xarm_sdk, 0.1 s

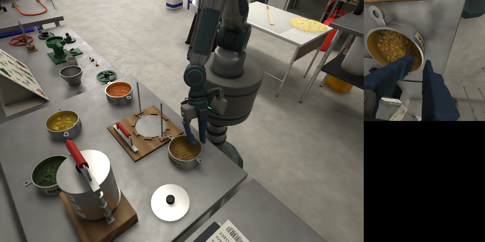R 452 179 68, 16 35 -92, -91 42 1, 25. Camera 922 469 707, -54 -45 -71, -67 74 5
arm.set_servo_cartesian([452.1, 178.8, 68.1, 179.6, 22.8, -114.9])
arm.set_gripper_position(239)

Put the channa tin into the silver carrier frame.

arm.set_servo_cartesian([457.2, 183.1, 53.9, 179.6, 22.9, -114.9])
